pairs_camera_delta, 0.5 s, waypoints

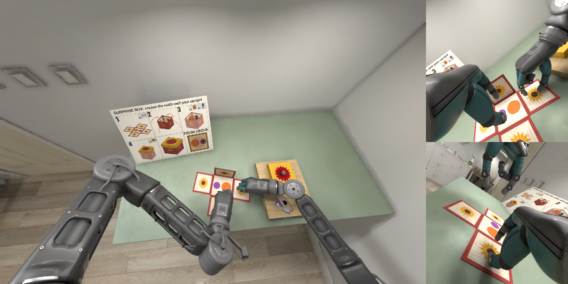R 144 230 684, -39 36 85, -90 -34 -27, 16, tips 16 26 122, 15 70 125, 6 43 74, -10 40 66. L 53 235 579, 6 22 97, -18 96 -21, 18, tips 15 -24 124, 15 -70 125, 6 -43 75, -10 -41 66. Base. Head 0 62. Camera 734, 0 -47 -88

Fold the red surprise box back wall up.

R: position x=-2 y=+8 z=+13 rotation rx=+0.2 ry=-0.7 rz=-0.6 grip=+29 thumb thumb_x=-8 thumb_y=-27 thumb_z=+2 index index_x=-1 index_y=+0 index_z=+0 middle middle_x=+0 middle_y=+0 middle_z=+0 ring ring_x=+0 ring_y=+0 ring_z=+0 | L: position x=+0 y=+58 z=+3 rotation rx=+19.1 ry=+3.5 rz=-1.6 grip=+1 thumb thumb_x=+0 thumb_y=+0 thumb_z=+0 index index_x=+0 index_y=+0 index_z=+0 middle middle_x=+0 middle_y=+0 middle_z=+0 ring ring_x=+0 ring_y=+0 ring_z=+0 | base forward=+0 left=+0 turn_left=+0.0 | head pan=+0.2 tilt=-0.1
